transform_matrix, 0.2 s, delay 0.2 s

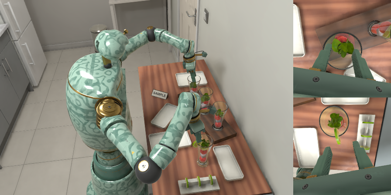R 441 -316 240, 18 5 -98, 26 -97 -1, 44. L 551 180 189, 21 -5 -98, -27 -96 0, 43. Base. Camera 228 -1043 1083, 2 77 -64, 99 -9 -8
right matrix: 0.949 0.261 0.176 0.441 0.256 -0.965 0.054 -0.316 0.184 -0.006 -0.983 0.240; gripper: 0.044
left matrix: 0.940 -0.270 0.209 0.551 -0.264 -0.963 -0.054 0.180 0.216 -0.004 -0.976 0.189; gripper: 0.043
base: 0.000 0.000 0.000

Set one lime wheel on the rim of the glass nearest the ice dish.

right matrix: 0.986 0.051 0.159 0.442 0.048 -0.999 0.021 -0.337 0.160 -0.013 -0.987 0.228; gripper: 0.017
left matrix: 0.952 -0.229 0.204 0.540 -0.225 -0.973 -0.043 0.194 0.208 -0.005 -0.978 0.242
